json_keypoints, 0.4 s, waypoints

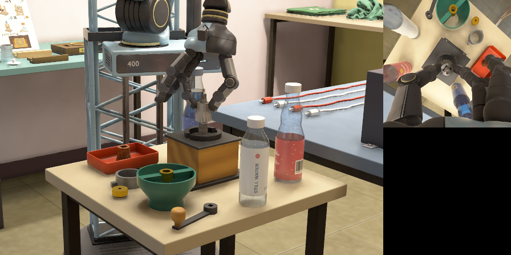R 698 1 992, 23 -19 -95, -58 -81 2, 22, tips 0 -24 175, 30 95 176, 0 21 178, -30 108 171. Camera 2004 -420 1318, -92 28 -27, 28 96 1
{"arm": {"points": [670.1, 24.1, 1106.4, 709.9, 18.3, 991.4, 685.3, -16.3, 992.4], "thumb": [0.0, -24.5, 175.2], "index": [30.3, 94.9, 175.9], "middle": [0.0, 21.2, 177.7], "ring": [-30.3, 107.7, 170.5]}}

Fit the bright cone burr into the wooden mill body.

{"arm": {"points": [669.4, 23.7, 1098.5, 704.9, 12.0, 983.6, 688.7, -10.8, 984.3], "thumb": [0.0, -6.1, 168.1], "index": [30.3, 94.5, 176.1], "middle": [0.0, -7.0, 165.2], "ring": [-30.3, 108.2, 169.6]}}
